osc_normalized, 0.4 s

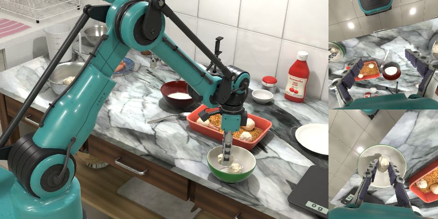R 587 -336 79, 0 0 -100, 86 50 0, 30. L 595 10 285, 0 0 -100, 0 100 0, 116. Camera -466 -823 890, 72 49 -50, 58 -82 3

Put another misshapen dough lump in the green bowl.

[-0.002, 0.003, -0.121, 0.000, 0.000, 0.000, 0.49, 0.002, -0.001, -0.001, 0.000, 0.000, 0.000, -1.00]
